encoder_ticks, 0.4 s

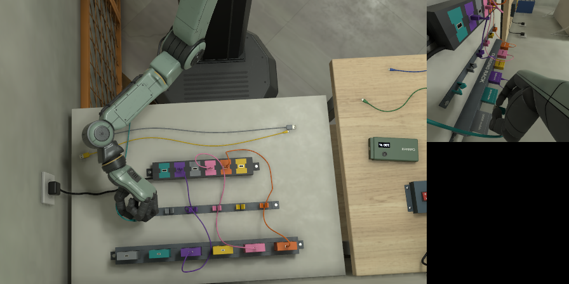R joints 42 17 88 64 -75 -135, 665 -262 962, 84 -21 -50, 29 95 8, 1, tips 22 40 130, 25 67 131, 8 54 77, -13 51 68. Torso joints 697. Base. Camera 718 -54 2269, -20 1 -98, 5 100 0
2531,2241,3045,2777,1192,510,1,22,40,130,25,67,131,8,54,77,-13,51,68,697,0,0,2048

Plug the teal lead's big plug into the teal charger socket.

2513,2222,3082,2710,1285,729,0,23,47,127,26,61,128,8,54,76,-14,51,68,697,0,0,2048
